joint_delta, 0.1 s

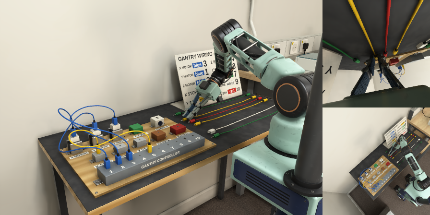R joints 11 69 -34 70 68 98 27, 555 -78 22, -4 79 -61, -100 -5 0, 13. Torso joints 307. Base. Camera -309 676 514, 76 -53 -37, -58 -82 -1

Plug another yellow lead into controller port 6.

R493483500505492504494487 B500500500
